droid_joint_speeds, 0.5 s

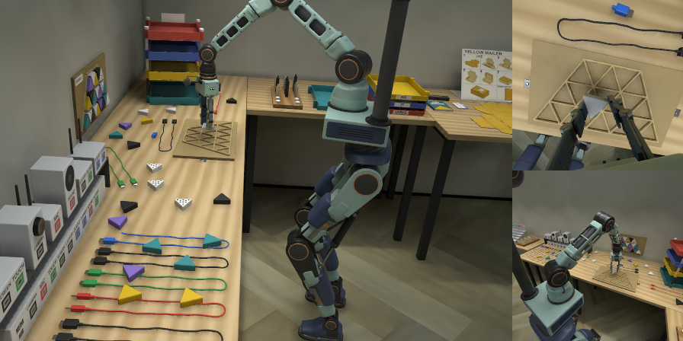R joints 18 50 20 89 -22 45 -28, 581 -41 85, 0 0 -100, 64 -77 0, 46. Torso joints 360. Base. Camera 19 1796 788, 17 -89 -43, -97 -21 7

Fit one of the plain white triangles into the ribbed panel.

[0.05, 0.16, -0.02, -0.12, -0.05, -0.04, -0.16, 0.70, 0.000, 0.000, 0.000, 0.000]
